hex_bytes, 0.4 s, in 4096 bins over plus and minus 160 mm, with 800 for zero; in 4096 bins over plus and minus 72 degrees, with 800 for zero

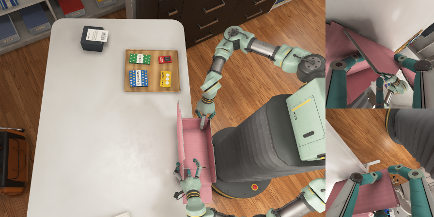R 302 1212 403, 2 92 -39, 70 -29 -65, 35, tips 0 -3 142, 26 15 143, -37 23 146. L 209 1189 162, -3 53 85, -97 -21 9, 75, tips 0 45 147, 40 -23 147, -39 -23 147. Base. Camera 2100, 7 93 36, 100 -8 0

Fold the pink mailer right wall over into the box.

800800800800800800F558008917E979C7C37DA8857BA7B480080080080080080057780080D801800800800800800800800800800
